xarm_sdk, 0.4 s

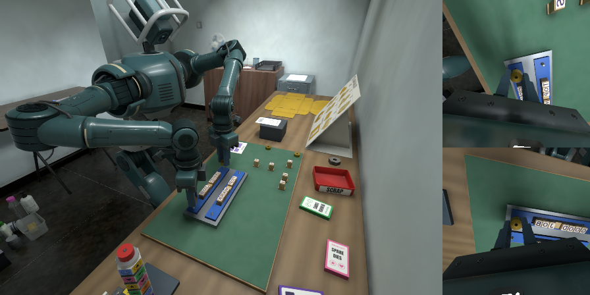R 408 -344 76, 0 1 -100, -39 92 1, 22. L 408 -133 78, 0 0 -100, 89 -45 0, 24. Base. Camera 686 -713 511, -38 77 -51, 90 43 -2
right.set_servo_cartesian([408.1, -344.4, 76.1, 179.7, 0.1, -157.1])
right.set_gripper_position(171)
left.set_servo_cartesian([408.2, -133.5, 77.7, 179.9, -0.1, 63.2])
left.set_gripper_position(183)
base.move(0.0, 0.0, 0.0)

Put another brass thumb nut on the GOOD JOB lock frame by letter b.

right.set_servo_cartesian([408.7, -343.9, 74.7, 180.1, -0.1, -157.0])
right.set_gripper_position(0)
left.set_servo_cartesian([408.3, -133.3, 75.6, 179.9, -0.1, 63.7])
left.set_gripper_position(0)
base.move(0.1, -0.2, 0.0)
